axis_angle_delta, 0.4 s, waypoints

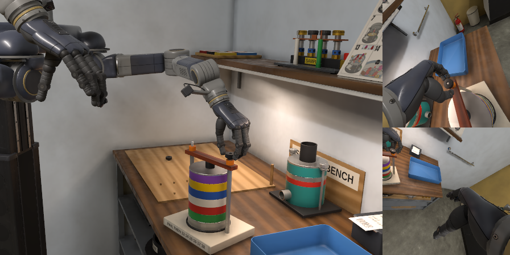R 340 -431 474, 0 0 -100, 100 0 0, 96, tips 15 -12 123, 21 106 124, 4 106 125, -13 107 122, -28 104 102. L 600 -51 272, 0 1 -100, -84 55 1, 32, tips 15 -23 124, 23 -71 126, 7 -70 125, -10 -40 63, -22 -40 57. Base. Camera 683 -1071 589, -18 95 -24, 98 19 2

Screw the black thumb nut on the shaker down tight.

right position: 0.0 0.0 0.0; rotation: -0.91 0.04 0.42 0.3; thumb: 0.0 0.0 0.0
left position: 0.1 -0.1 0.0; rotation: 0.00 0.00 1.00 42.7; gripper: 3.2; thumb: 0.0 0.0 0.0; index: 0.0 0.0 0.0; middle: 0.0 0.0 0.0; ring: 0.0 0.0 0.3; little: 0.1 0.0 0.2
